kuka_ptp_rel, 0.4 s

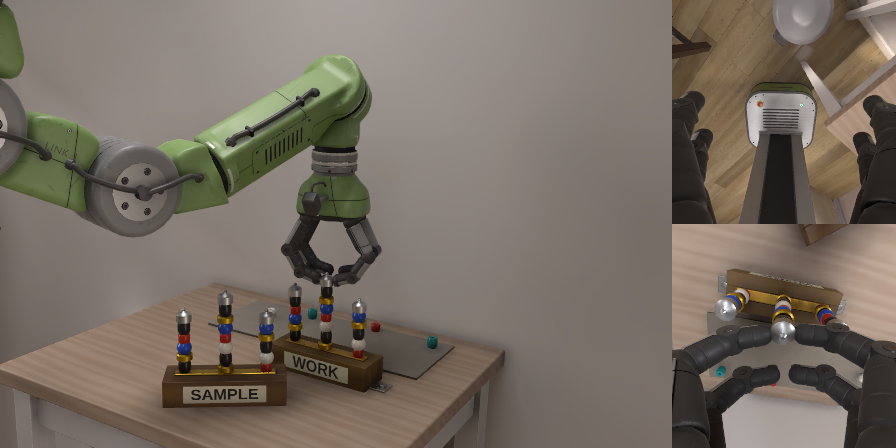R joints 60 -14 67 61 118 150 -3, 289 -552 944, 0 0 -100, 49 87 0, 15, tips 19 -16 131, 18 15 131, -18 11 130, -18 -11 130. L joints -29 -11 80 45 118 150 -123, 459 -10 987, 0 0 -100, 0 -100 0, 126, tips 18 74 147, 18 -74 147, -18 -74 147, -18 74 147. Torso joints 756. Base. Camera -658 -377 1253, 96 -18 -23, -18 -98 3

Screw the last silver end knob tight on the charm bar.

R: PTP_REL {A1 2.01, A2 0.35, A3 -0.16, A4 -0.18, A5 -0.33, A6 0.39, A7 45.48}
R: GRIP(0.0)
R: SET_index({index_x 0.0, index_y -1.3, index_z -0.3})
R: SET_middle({middle_x 0.0, middle_y -1.1, middle_z -0.7})
R: SET_ring({ring_x 0.0, ring_y 0.4, ring_z -1.5})
L: PTP_REL {A1 0.08, A2 -0.05, A3 -0.01, A4 0.06, A5 0.07, A6 -0.04, A7 -0.04}
